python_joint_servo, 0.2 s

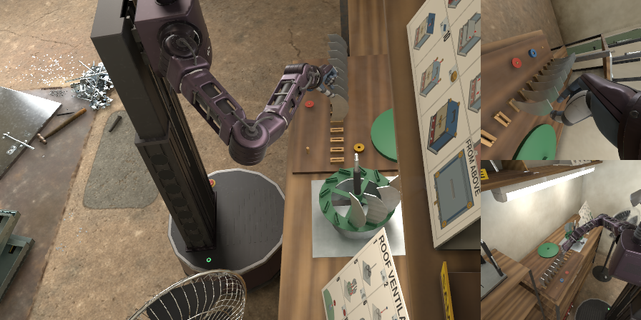R joints 66 60 -82 126 56 -42 -20, 454 -104 155, 50 -5 -87, 11 99 0, 9, tips 13 24 104, 13 55 105, 5 36 62, -8 34 55, -17 33 50. Torso joints 760. Base. Camera 379 -1284 1356, -13 62 -77, 98 -2 -18
arm.servo_j([1.144, 1.049, -1.431, 2.199, 0.971, -0.740, -0.355])
arm.gripper.move(0.009)
arm.move_thumb(0.013, 0.024, 0.104)
arm.move_index(0.013, 0.055, 0.105)
arm.move_middle(0.005, 0.036, 0.062)
arm.move_ring(-0.008, 0.034, 0.055)
arm.move_little(-0.017, 0.033, 0.050)
torso.move(0.760)
base.move(0.000, 0.000, 0.000)

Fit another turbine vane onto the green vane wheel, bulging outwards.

arm.servo_j([1.116, 1.043, -1.441, 2.170, 0.949, -0.710, -0.368])
arm.gripper.move(0.005)
arm.move_thumb(0.013, 0.028, 0.104)
arm.move_index(0.013, 0.050, 0.105)
